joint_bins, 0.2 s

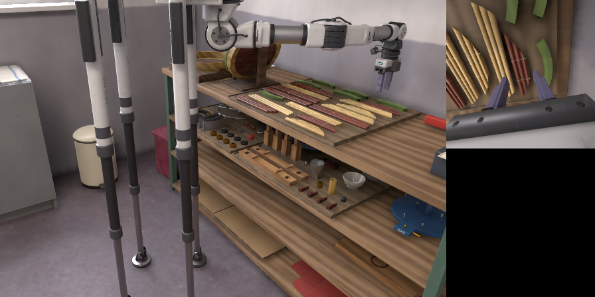R joints 7 90 -93 48 -87 88 -88, 895 204 920, -1 1 -100, 78 62 0, 46. Torso joints 676. Base. Camera 258 -1299 1365, -1 90 -44, 100 1 2

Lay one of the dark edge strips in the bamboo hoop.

127 126 127 126 127 126 127 106 128 128 128 128
